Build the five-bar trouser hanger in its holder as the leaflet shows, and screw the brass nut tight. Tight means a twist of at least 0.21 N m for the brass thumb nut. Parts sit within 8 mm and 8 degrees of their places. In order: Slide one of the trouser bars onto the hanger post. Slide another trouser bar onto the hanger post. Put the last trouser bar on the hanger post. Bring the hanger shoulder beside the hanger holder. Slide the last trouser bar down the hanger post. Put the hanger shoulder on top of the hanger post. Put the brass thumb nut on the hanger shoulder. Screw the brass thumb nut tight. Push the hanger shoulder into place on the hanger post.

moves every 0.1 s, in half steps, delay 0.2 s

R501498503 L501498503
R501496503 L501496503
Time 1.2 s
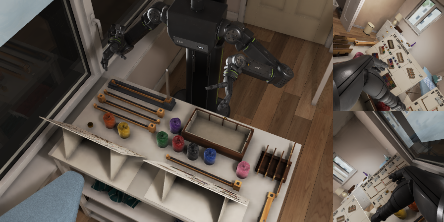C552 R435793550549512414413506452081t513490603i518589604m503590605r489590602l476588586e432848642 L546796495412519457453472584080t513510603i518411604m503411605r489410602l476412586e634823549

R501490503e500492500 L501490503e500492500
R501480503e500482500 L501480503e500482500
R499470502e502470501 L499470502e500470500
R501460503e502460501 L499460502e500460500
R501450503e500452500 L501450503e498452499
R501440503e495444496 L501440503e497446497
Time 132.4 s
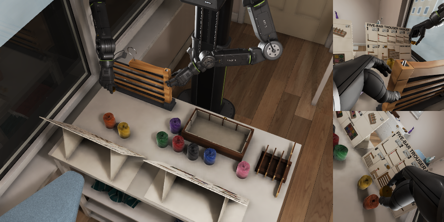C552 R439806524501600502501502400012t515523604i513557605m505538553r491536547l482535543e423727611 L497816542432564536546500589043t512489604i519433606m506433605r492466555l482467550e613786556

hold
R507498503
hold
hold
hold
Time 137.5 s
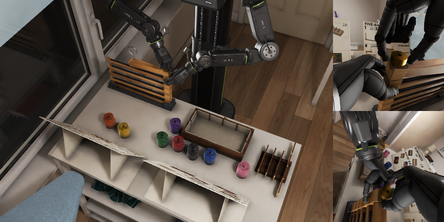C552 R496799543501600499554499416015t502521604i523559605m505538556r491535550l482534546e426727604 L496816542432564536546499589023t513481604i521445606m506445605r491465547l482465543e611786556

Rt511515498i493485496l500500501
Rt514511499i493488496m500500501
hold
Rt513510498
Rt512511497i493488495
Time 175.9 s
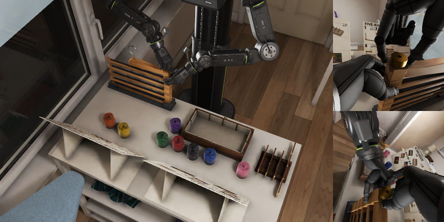C552 R496799543501600499554499416013t500522605i524558605m505538558r492535553l482533548e426727604 L496816542432564536546499589023t513481605i520446606m506445605r491464547l482465543e611786556

Rt512516498i492485496
Rt514511499i493488496
hold
Rt514511498i494488495
Rt514512497i494488495
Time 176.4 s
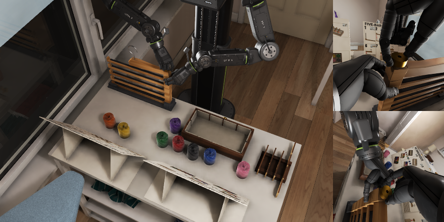C552 R496799543501600499554499416004t500528605i524552605m505538558r492535553l482533548e426727604 L496816542432564536546499589023t513481605i520446606m506445605r491464547l482465543e611786556

Rt514513496i493488495
Rt514514495
Rt513515494i495486494
Rt512517494i496485495
hold
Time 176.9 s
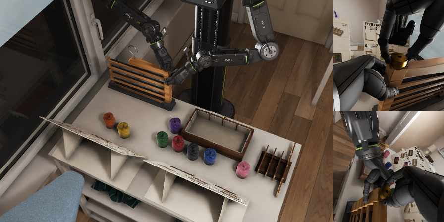C552 R496799543501600499554499416009t506525605i518555605m505538558r492535553l482533548e426727604 L496816543432564536546499589023t513481605i520446606m506445605r491464547l482465543e611786556

Rt505500500i497502500
Rt505497500i499504500
Rt505496500i499505500
Rt500498500i502504500
Rt492501500i509501500
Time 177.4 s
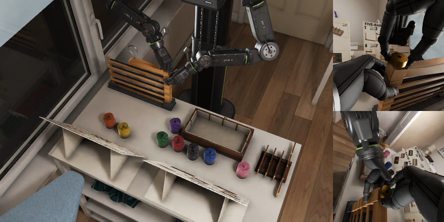C552 R495799543501600499554499416016t512520605i512560605m505538558r492535553l482533548e426727604 L496816542432565536546499589023t513481605i520446606m506445605r491464547l482465543e611786556

Rt486505500i514496500
Rt486508499i514493500
Rt493509499i507492499
Rt503512499i498489498
Rt510515499i492485496
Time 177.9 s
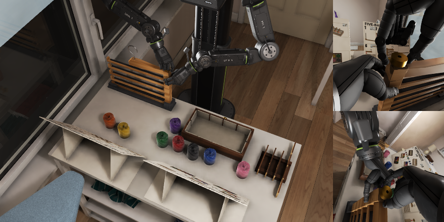C552 R496799543501600499554499416010t498525605i527557605m505538558r492535553l482533548e426727604 L496816542432564536546499589023t513481605i520446606m506445605r491464547l482465543e611786556

Rt512515498i492485495
Rt514510499i494488496
Ri494488496
Rt514511497i493488495
Rt514512496i492488495
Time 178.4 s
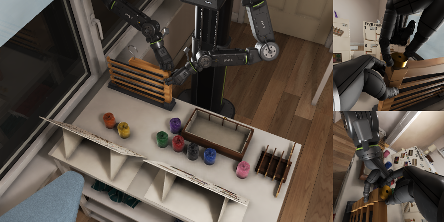C552 R496799543501600499554499416004t500528605i525552605m505538558r492535553l482533548e426727604 L496816543432564536546499589023t513481605i520446606m506445605r491464547l482465543e611786556

Rt514514495
Rt513515495i494486495
Rt512516495
Rt512517494
Rt510518494i500485495
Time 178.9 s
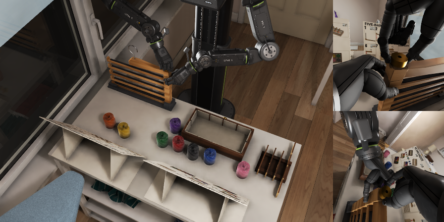C552 R496799543501600499554499416010t507524605i516556605m505538558r492535553l482533548e426727604 L496816543432564536546499589023t513481605i520446606m506445605r491464547l482465543e611786556

Rt505499500i498503500
Rt504496500i498506500
Rt503496500i500505500
Rt496499500i506503500
Rt488503500i512498500
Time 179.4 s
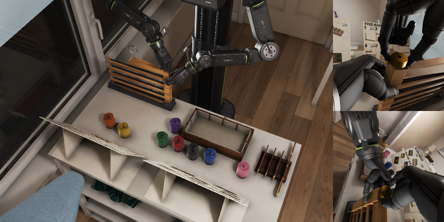C552 R496799543501600499554499416017t512520605i512561605m505538558r492535553l482533548e426727604 L496816542432565536546499589023t513481605i520446606m506445605r491464547l482465543e611786556

Rt485507500i514494500
Rt490508499i510492499
Rt499511499i502490498
Rt508514499i494487497
Rt512516498i492485496
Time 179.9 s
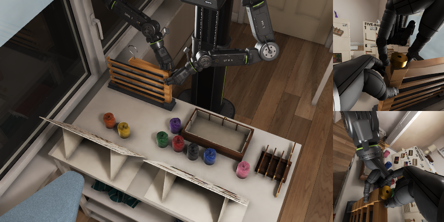C552 R496799543501600499554499416008t498526605i527555605m505538558r492535553l482533548e426727604 L496816542432564536546499589023t513481605i520446606m506445605r491464547l482465543e611786556

Rt514511499i493488497
Ri494488496
Rt514511498i493488495
Rt514512496
Rt514513495i493487494
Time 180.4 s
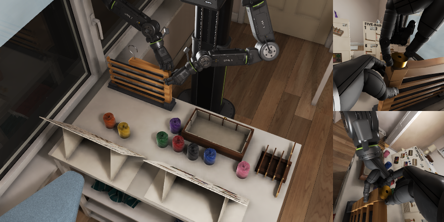C552 R496799543501600499554499416005t501527605i524553606m505538558r492535553l482533548e426727604 L496816543432564536546499589023t513481605i520446606m506445605r491464547l482465543e611786556

Rt513515495
Rt513516495i495486495
Rt512517494
hold
Rt505500499i498502500
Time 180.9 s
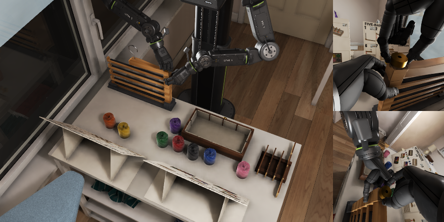C552 R495799543501600499554499416011t509524605i514556605m505538558r492535553l482533548e426727604 L496816543432564536546499589023t513481605i520446606m506445605r491464547l482465543e611786556

Rt505497500i498505500
Rt504496500i498506500
Rt499498500i503504500
Rt490501500i509500500
Rt485506500i514495500
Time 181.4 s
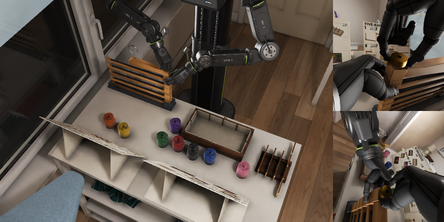C552 R496799543501600499554499416017t513520605i512561605m505538558r492535553l482533548e426727604 L496816542432565536546499589023t513481605i520446606m506445605r491464547l482465543e611786556

Rt486508500i513493500
Rt495510499i506491499
Rt505513499i497488498
Rt512515498i492485495
Rt514510499i492488496
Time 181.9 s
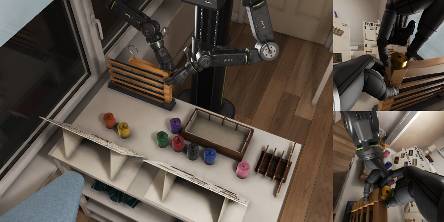C552 R496799543501600499554499416005t498528605i528553605m505538558r492535553l482533548e426727604 L496816542432564536546499589023t513481605i520446606m506445605r491464547l482465543e611786556

Rt514510499
Rt514510498
Rt513512497i494488495
Rt513513496i494487495
Rt513514495i493487494
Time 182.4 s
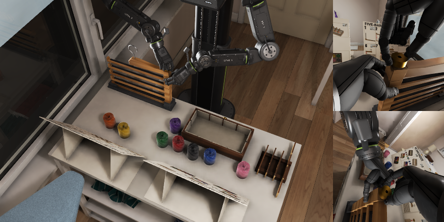C552 R496799543501600499554499416006t502527605i523553605m505538558r492535553l482533548e426727604 L496816543432564536546499589023t513481605i520446606m506445605r491464547l482465543e611786556

Rt513515495
Rt513516494i496486495
hold
Rt506500500i498502501
Rt505498500i498504500
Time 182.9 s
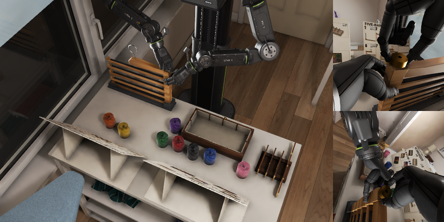C552 R495799543501600499554499416011t509524605i514556605m505538558r492535553l482533548e426727604 L496816543432564536546499589023t513481605i520446606m506445605r491464547l482465543e611786556

Rt504496500i498506500
Rt501497500i501504500
Rt493500500i507501500
Rt487504500i513496500
R501500503t485507500i514493500
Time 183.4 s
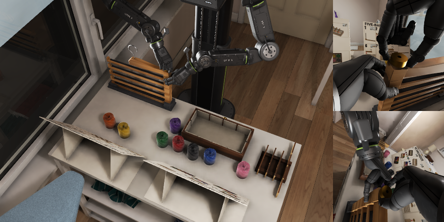C552 R496799543501600499554499416018t512519605i513562605m505538558r492535553l482533548e426727604 L496816542432564536546499589023t513481605i520446606m506445605r491464547l482465543e611786556

Rt491509499i508492499
Rt501511499i500490498
Rt510515499i494486497
Rt512515498i492485496
Rt514510499i493488496
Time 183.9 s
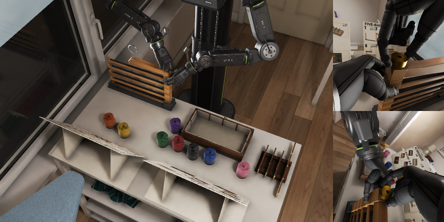C552 R496799543501600499554499416004t498529604i526552604m505538558r492535553l482533548e426727604 L496816542432564536546499589023t513481605i520446606m506445605r491464547l482465543e611786556

hold
Rt514511498i494488495
Rt514512497i494488495
Rt514513495i494487494
Rt514514495i494486495
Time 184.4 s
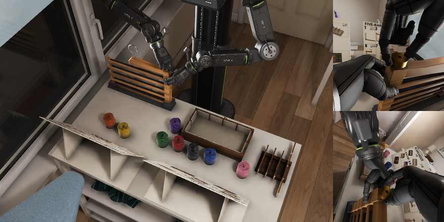C552 R496799543501600499554499416006t502527605i523554605m505538558r492535553l482533548e426727604 L496816543432564536546499589023t513481605i520446606m506445605r491464547l482465543e611786556

Rt513515494
Rt512517494i496485495
Ri498485495
Rt506499500i497503500
Rt506496500i498506500
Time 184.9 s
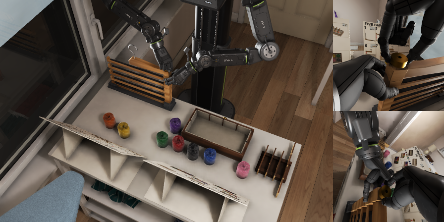C552 R495799543501600499554499416010t508524604i514556605m505538558r492535553l482533548e426727604 L496816543432564536546499589023t513481605i520446606m506445605r491464547l482465543e612786556

Rt505496500
Rt498498500i504503500
Rt489502500i511499500
Rt485506500i515494500
Rt488508500i511493500
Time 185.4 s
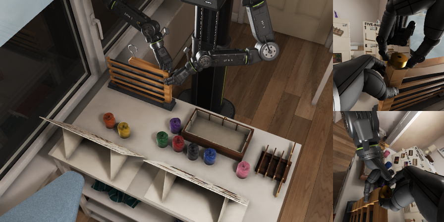C552 R496799543501600499554499416017t508520605i517561605m505538558r492535553l482533548e426727604 L496816542432564536546499589023t513481605i520446606m506445605r491464547l482465543e611786556

Rt497510500i503491499
Rt507514499i496487497
Rt512516498i492485495
Rt514511499i493488496
hold
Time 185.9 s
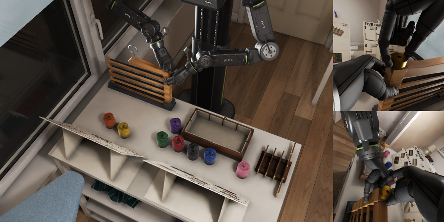C552 R496799543501600499554499416003t499529605i526552605m505538558r492535553l482533548e426727604 L496816542432564536546499589023t513481605i520446606m506445605r491464547l482465543e611786556

Rt514511498i494488496
Rt514512497i494488495
Rt514513496i493487495
Rt514514495
Ri495486495
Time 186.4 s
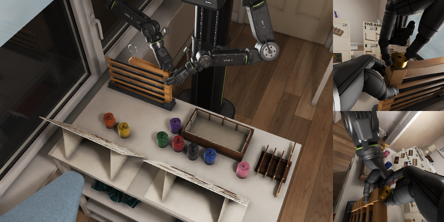C552 R496799543501600499554499416007t503527605i522554605m505538558r492535553l482533548e426727604 L496816543432564536546499589023t513481605i520446606m506445605r491464547l482465543e611786556

Rt513517494i497486495
hold
Rt507500500i498502500
Rt506497500i498505500
Rt506496500i498506500
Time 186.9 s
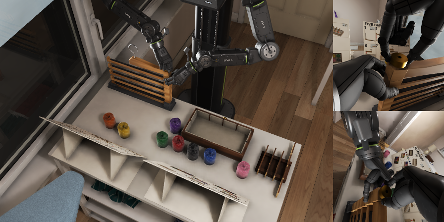C552 R496799543501600499554499416011t508524605i514556605m505538558r492535553l482533548e426727604 L496816543432564536546499589023t513481605i520446606m506445605r491464547l482465543e611786556

Rt501497500i501504500
Rt492501500i508501500
Rt486505500i514496500
Rt486508499i514493499
Rt493509499i507492499
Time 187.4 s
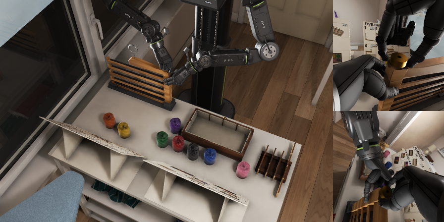C552 R496799543501600499554499416017t508520605i517561605m505538558r492535553l482533548e426727604 L496816542432564536546499589023t513481605i520445606m506445605r491464547l482465543e611786556

Rt503512499i498489498
Rt510515499i492485497
Rt512515498i492485496
Rt514510499i494489496
Rt514511498i494489495
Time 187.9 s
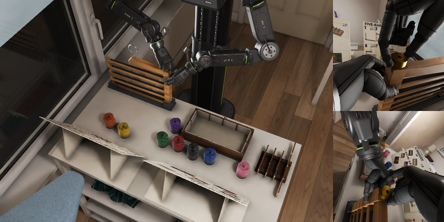C552 R496799543501600499554499416003t499529605i525552605m505538558r492535553l482533548e426727604 L496816542432564536546499589023t513481605i520445606m506445605r491464547l482465543e611786556

Rt514512497i494489495
Rt514513496i493488495
Rt514514495
Rt514515495i494487495
Rt513517494
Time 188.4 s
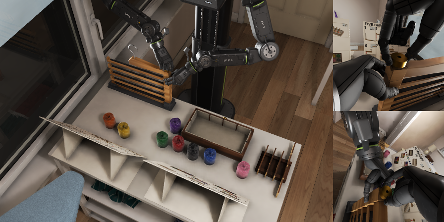C552 R496799543501600499554499416008t503525605i520554605m505538558r492535553l482533548e426727604 L496816542432564536546499589023t513481605i520445606m506445605r491464547l482465543e611786556

Ri497485495
Rt510519494
Rt505499500i498503500
Rt503497499i499506500
Rt500497499i500506500
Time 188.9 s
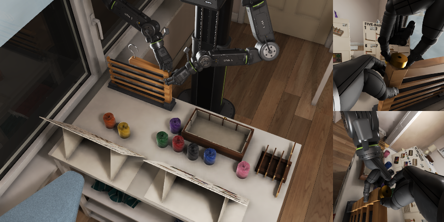C552 R495799543501600499554499416012t512522605i512556605m505538558r492535553l482533548e426727604 L496816543432564536546499589023t513481605i520446606m506445605r491464547l482465543e611786556

Rt495499500i506503500
Rt488503500i512498500
Rt485507500i514494500
Rt490509500i510492500
Rt499511500i502490499
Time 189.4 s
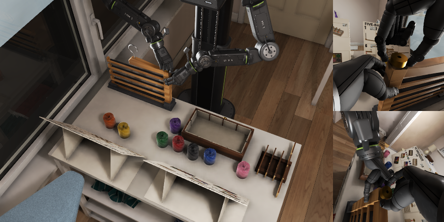C552 R496799543501600499554499416014t502522605i523559605m505538558r492535553l482533548e426727604 L496816542432564536546499589023t513481605i520445606m506445605r491464547l482465543e611786556

Rt509514499i495486497
Rt513516498i492485495
Rt514511499i493488496
Ri493488496
Rt514511497i493488495
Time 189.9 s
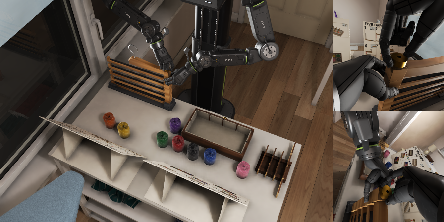C552 R495799543501600499554499416003t500529605i526552605m505538558r492535553l482533548e426727604 L496816542432564536546499589023t513481605i520446606m506445605r491464547l482465543e611786556

hold
Rt514513495i494487494
Rt513514495i494486495
Rt513515495i494486495
Rt513516495
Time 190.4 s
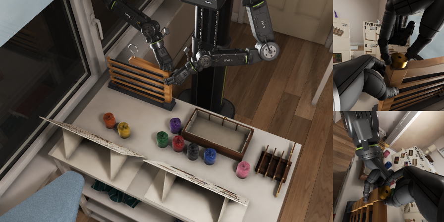C552 R496799543501600499554499416008t504526604i520555605m505538558r492535553l482533548e426727604 L496816543432564536546499589023t513481605i520446606m506445605r491464547l482465543e611786556

hold
Rt508499500i498502500
Rt506496500i498506500
hold
Rt499498500i503504500
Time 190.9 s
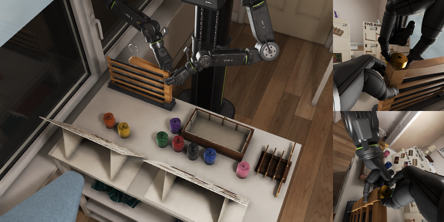C552 R495799543501600499554499416012t510522605i513557605m505538558r492535553l482533548e426727604 L496816543432564536546499589023t513481605i520446606m506445605r491464547l482465543e612786556

Rt491501500i510500500
Rt485505500i514495500
Rt486508499i513493500
Rt494510499i505491499
Rt505513499i497488498
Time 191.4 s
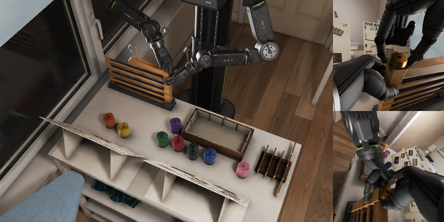C552 R496799543501600499554499416014t501522605i524559605m505538558r492535553l482533548e426727604 L496816542432564536546499589023t513481605i520445606m506445605r491464547l482465543e611786556

Rt512515499i492485496
Rt515511499
hold
Rt514511498i493488495
Rt514512497
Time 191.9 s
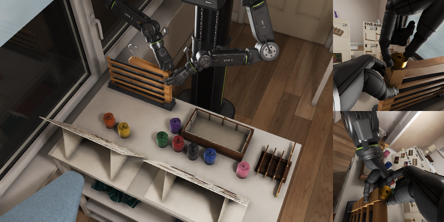C552 R496799543501600499554499416004t500528605i525552605m505538558r492535553l482533548e426727604 L496816543432564536546499589023t513481605i520446606m506445605r491464547l482465543e611786556

Rt514513496i493488494
Rt514514495i494487494
R501500503i494486495
Rt513516494
hold
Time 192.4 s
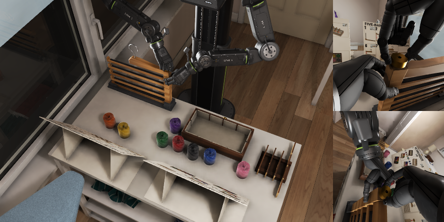C552 R496799543501600499554499416008t505526605i519555605m505538558r492535553l482533548e426727604 L496816543432564536546499589023t513481605i520446606m506445605r491464547l482465543e611786556

Rt507500500i497502500
Rt506497500i497504500
Rt506496500i498506500
Rt503497500i501504500
Rt494500500i507501500 Lt502480493i498510497m500507496
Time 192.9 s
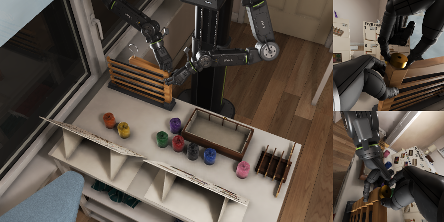C552 R495799543501600499554499416016t511521605i512559605m505538558r492535553l482533548e426727604 L496816542432565536546499589023t513481605i520445606m506445605r491464547l482465543e611786556

Rt487504500i513497500
Rt485507500i514494500
Rt490508500i508492500
Rt501511499i500490498
Rt510515498i493486496
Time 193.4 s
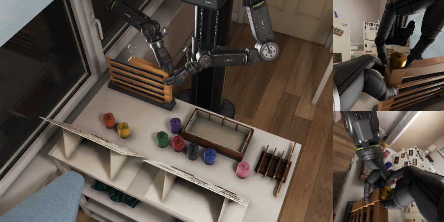C552 R496799543501600499554499416010t497525605i527556605m505538558r492535553l482533548e426727604 L496816542432564536546499589023t513480604i520445606m506444605r491464547l482465543e611786556

Rt513516498i492485495
Rt514510499i493488496
hold
Rt514511497i494488495
Rt514512496i494488495
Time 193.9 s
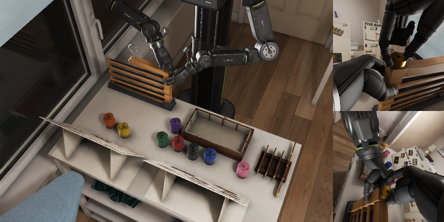C552 R496799543501600499554499416004t500528605i524552605m505538558r492535553l482533548e426727604 L496816542432564536546499589023t513480604i520445606m506444605r491464547l482465543e611786556

Rt514514496i493488495
Rt514515495
Rt514516495i495486495
Rt513517494
Rt512518494
